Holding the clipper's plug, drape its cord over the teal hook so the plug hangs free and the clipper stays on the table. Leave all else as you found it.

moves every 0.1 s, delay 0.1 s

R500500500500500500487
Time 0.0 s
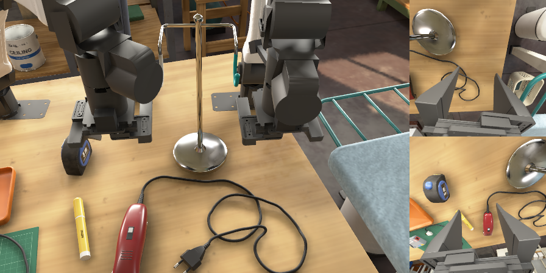C545 R460615365501600500600499507075 L528615369499600499600501505075

R501501497500497499500 L501495501499498502500
R504502492501492496500 L503487501498496505500
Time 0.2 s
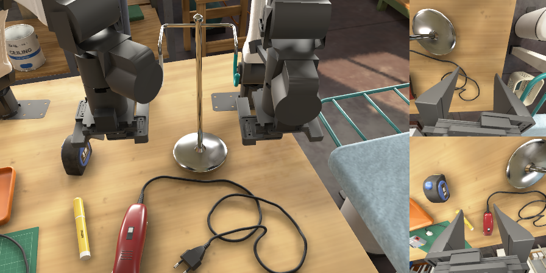C545 R460615365501600500600499507062 L528615369499600499600501505075

R507504485501485494500 L507475503494497507500
R511506479501479490500 L510463505490501508500
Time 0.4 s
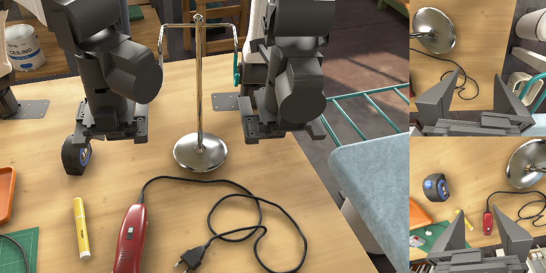C545 R460615364502600500600498509062 L529614369498600498600502507075

R514507475501474488500 L514458510487507505500
R515507473500471487500 L518459514486513500500
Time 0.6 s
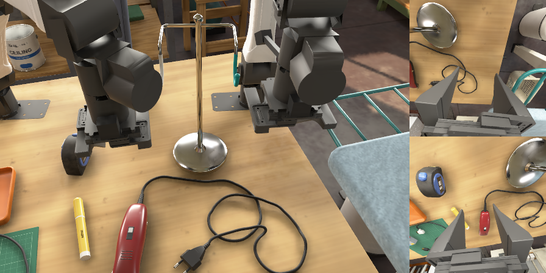C545 R461616361505600501599495516062 L531608369495599491599506509075

R516507472499470486500 L523464517487516495500
R515507473498469485500 L528468517488518490500
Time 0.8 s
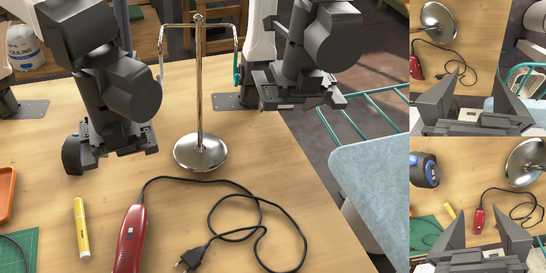C545 R463617357510599502596489527062 L534602370495598483600506505075

R515507474497469485500 L534472517490519485500
R515506474496469485500 L540476517491518482500
